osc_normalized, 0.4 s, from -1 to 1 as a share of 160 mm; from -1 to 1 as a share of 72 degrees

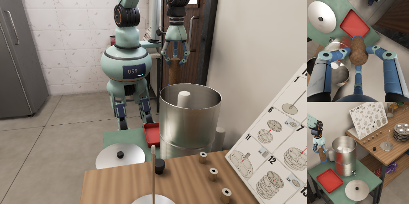R 405 73 968, 1 1 -100, 3 100 1, 44, tips 0 -28 146, 28 14 146, -25 17 146. Base. Camera 1091 -356 1179, -80 38 -46, 43 90 0

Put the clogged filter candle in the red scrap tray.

[-0.011, 0.006, -0.638, -0.002, 0.004, -0.221, 0.59, 0.000, 0.000, 0.000, 0.000, 0.000, 0.000, 0.000, 0.000, 0.000, 0.000, 0.000, 0.000]
